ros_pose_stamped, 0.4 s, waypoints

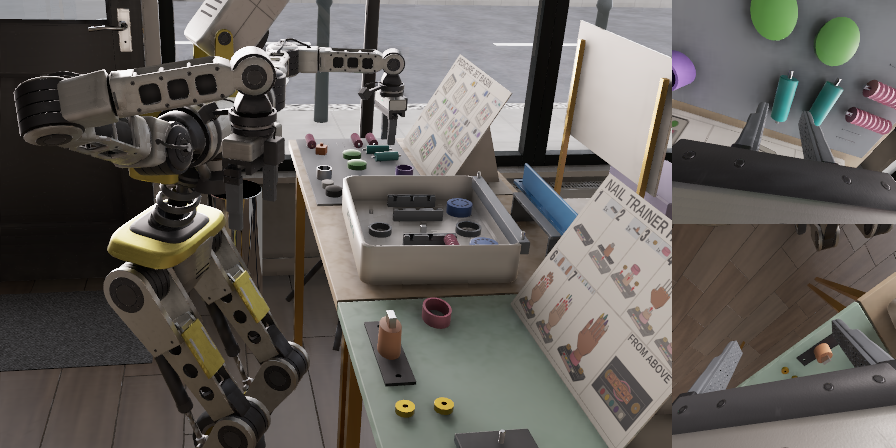R 295 -360 265, 0 0 -100, 0 100 0, 110. L 235 624 73, 0 0 -100, -60 80 0, 38. Base. Camera 765 -1352 740, -29 86 -42, 94 34 4
right_pose: {position: {x: 0.2947, y: -0.3596, z: 0.2651}, orientation: {x: 0.000, y: 1.000, z: -0.001, w: 0.000}}
right_gripper: {position: 0.1100}
left_pose: {position: {x: 0.2351, y: 0.6241, z: 0.0727}, orientation: {x: -0.314, y: 0.950, z: -0.001, w: 0.001}}
left_gripper: {position: 0.0384}
base: {forward: 0.0000, left: 0.0000, turn_left: 0.000}

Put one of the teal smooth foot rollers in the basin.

right_pose: {position: {x: 0.2948, y: -0.3597, z: 0.2651}, orientation: {x: 0.000, y: 1.000, z: -0.001, w: 0.000}}
left_pose: {position: {x: 0.2353, y: 0.6231, z: 0.0251}, orientation: {x: -0.314, y: 0.950, z: 0.000, w: 0.000}}
